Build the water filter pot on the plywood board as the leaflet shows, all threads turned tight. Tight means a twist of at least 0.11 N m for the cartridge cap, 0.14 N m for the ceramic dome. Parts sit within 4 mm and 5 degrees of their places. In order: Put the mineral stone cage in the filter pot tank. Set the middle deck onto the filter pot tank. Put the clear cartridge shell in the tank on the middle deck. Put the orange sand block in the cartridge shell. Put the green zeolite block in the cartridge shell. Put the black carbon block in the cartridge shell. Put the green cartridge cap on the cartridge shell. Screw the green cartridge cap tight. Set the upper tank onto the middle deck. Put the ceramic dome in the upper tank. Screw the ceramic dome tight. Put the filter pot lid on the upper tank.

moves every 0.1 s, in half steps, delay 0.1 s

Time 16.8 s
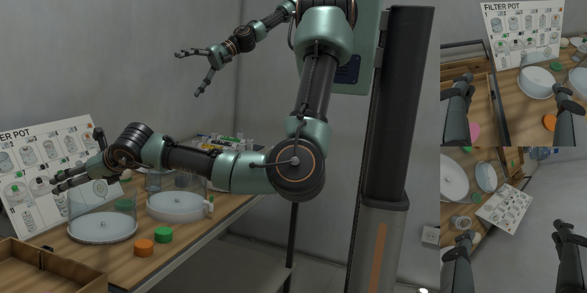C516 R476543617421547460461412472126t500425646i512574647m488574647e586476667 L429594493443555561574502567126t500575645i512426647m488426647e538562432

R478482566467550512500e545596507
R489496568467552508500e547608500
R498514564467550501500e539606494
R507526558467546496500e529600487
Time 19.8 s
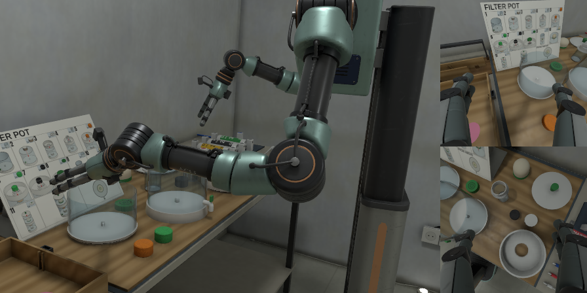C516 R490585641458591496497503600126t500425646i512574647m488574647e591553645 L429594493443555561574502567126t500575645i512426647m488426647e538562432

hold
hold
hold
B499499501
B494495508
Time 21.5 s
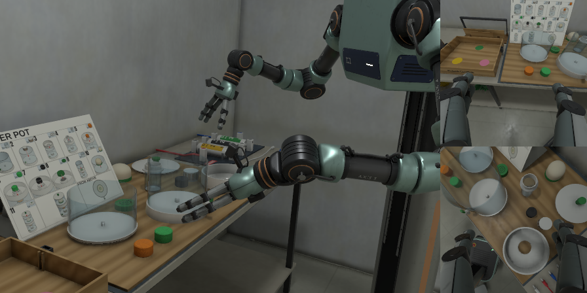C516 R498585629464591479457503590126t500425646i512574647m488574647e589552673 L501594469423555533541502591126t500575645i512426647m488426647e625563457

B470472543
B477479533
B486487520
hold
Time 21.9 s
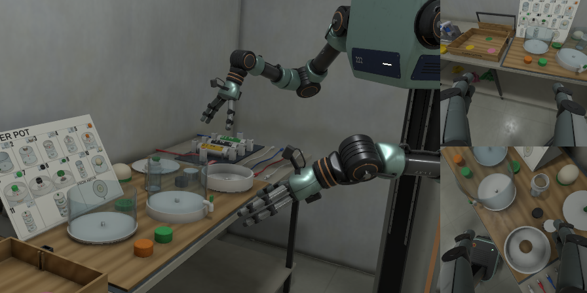C516 R502585626466591474446503584126t500425646i512574647m488574647e586552682 L526593468419554523528502596126t500575645i512426647m488426647e650563472

hold
hold
hold
hold
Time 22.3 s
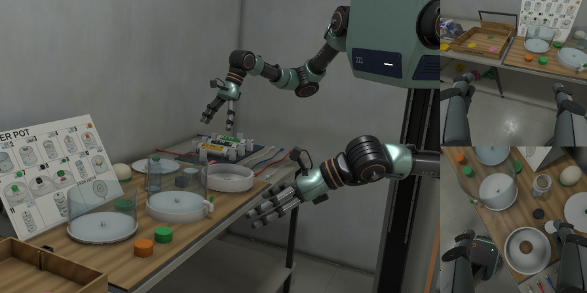C516 R502585625467591474445503583126t500425646i512574647m488574647e585552683 L527594467419555522527502596126t500575645i512426647m488426647e652563474

hold
hold
hold
hold
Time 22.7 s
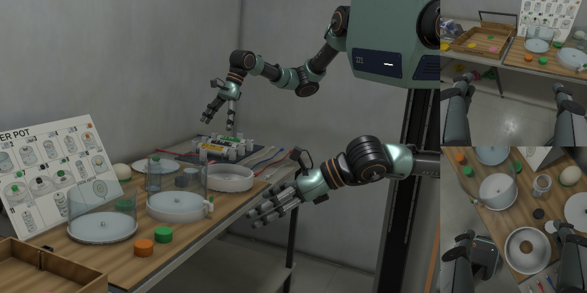C516 R502585625467591474444503583126t500425646i512574647m488574647e586552683 L528594468419555522527502596126t500575645i512426647m488426647e653562474

hold
R501502503t500501500i500499500m500499500
R491518518501506498500t500509500i500491500m500491500
R479540534503512495500t500512500i500488500m500488500
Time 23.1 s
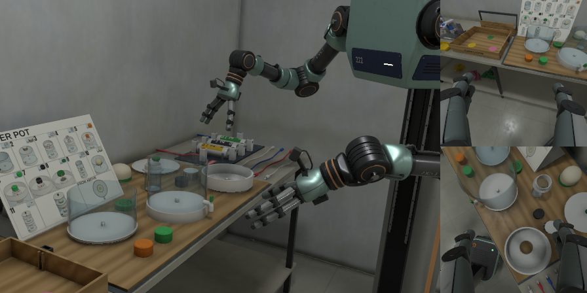C516 R502586626467591474445503583126t500426646i512573647m488573647e586552683 L528594467419555522527502596126t500575645i512426647m488426647e653562474

R466560547504518493500t500511500i500489500m500489500
R459572555504522493500t500508499i500490499m500490499
R456578560505524491500t500506500i500489500m500489500
R457578563507526493500t500506500i500496500m500496500
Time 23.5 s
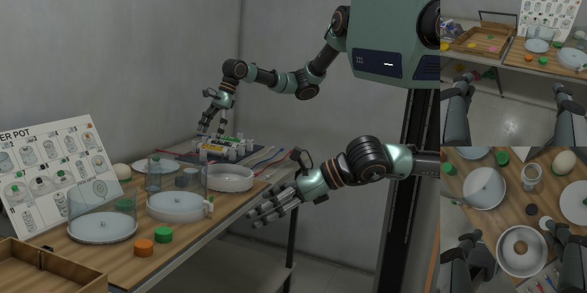C516 R496597634469593480454504589103t500439646i512559647m488559647e585555679 L528594467419555522527502596126t500575645i512426647m488426647e653562474

R460578562507524493500t500506500i500496500m500496500
R461578563506524494500t500499500i500496500m500496500
R462574559506524494500t500512501i500485500m500485500
R464570555506522494500t500503500i500499500m500499500
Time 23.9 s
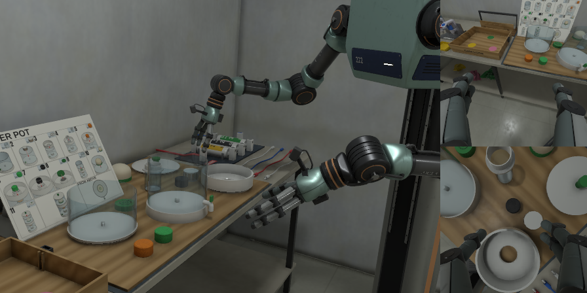C516 R487613647472595488470503595090t500445646i512552647m488552647e581559672 L528594467419555522527502596126t500575645i512426647m488426647e653562474

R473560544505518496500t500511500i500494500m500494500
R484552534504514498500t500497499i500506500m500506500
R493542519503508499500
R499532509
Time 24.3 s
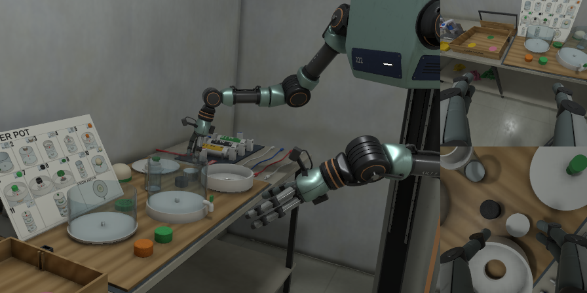C516 R481627656474597495483501599077t500452646i512546647m488546647e575560666 L528594467419555522527502596126t500575645i512426647m488426647e653562474

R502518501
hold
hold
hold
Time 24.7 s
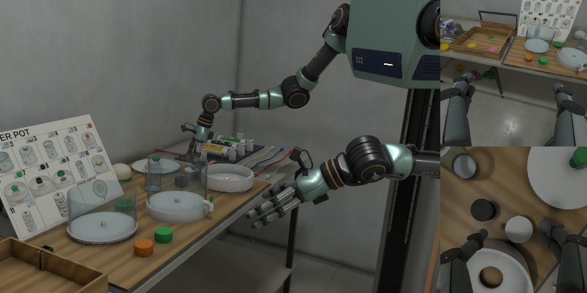C516 R481631657474597496484500599086t500448646i512551647m488551647e574560664 L528594467419555522527502596126t500575645i512426647m488426647e653562474

R502494501
R502480501
R502466504500502500500
R503458507500508500500
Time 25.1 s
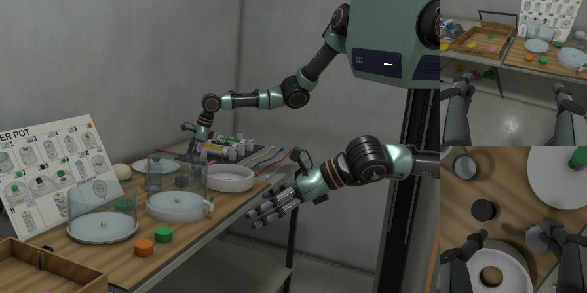C516 R480630657474597496484500599086t500448646i512551647m488551647e574560664 L528594467419555522527502596126t500575645i512426647m488426647e653562474

R503462511500514500500
R502482515500520500500
R506504518500524500500
R505522515500522500500
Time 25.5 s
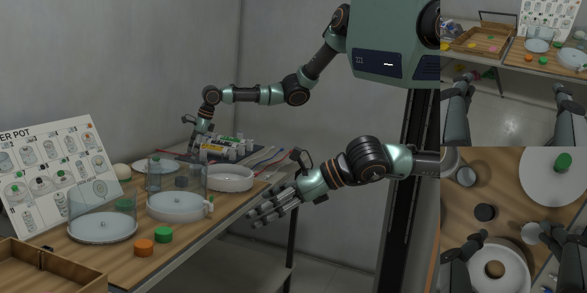C516 R481624660474597498493500600086t500448646i512551647m488551647e575559668 L528594467419555522527502596126t500575645i512426647m488426647e653562474

R504528512500518500500
R503528507
R503524502
R502512501
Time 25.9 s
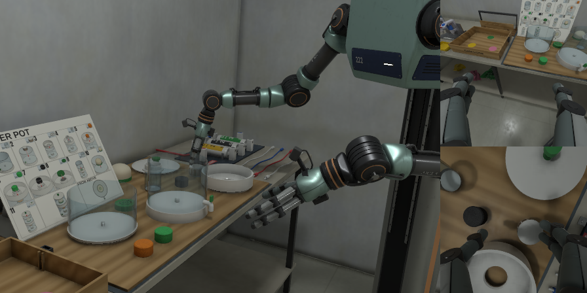C516 R481629662474597501505500600086t500448646i512551647m488551647e575560666 L528594467419555522527502596126t500575645i512426647m488426647e653562474

hold
hold
hold
R502482501
R501466503500502500500
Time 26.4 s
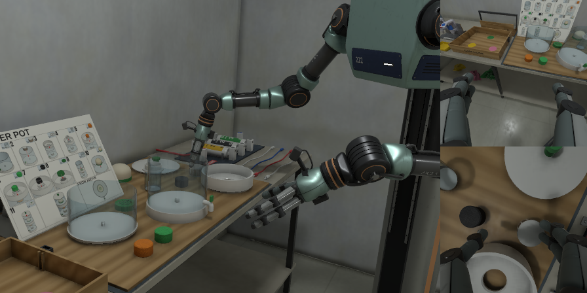C516 R481631662474597501505500600086t500448646i512551647m488551647e575560665 L528594467419555522527502596126t500575645i512426647m488426647e653562474

R504458512500508500500
R510464522500516500500
R514486530500520500500
R515508533500522500500
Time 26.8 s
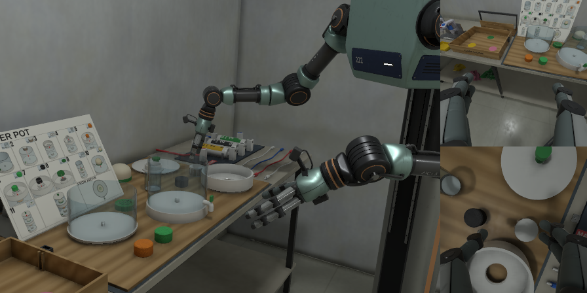C516 R482624665474597503511500599086t500448646i512551647m488551647e576558670 L528594467419555522527502596126t500575645i512426647m488426647e653562474

R514524530500520500500
R510528525500516500500
R508528514500510500500
R504524505
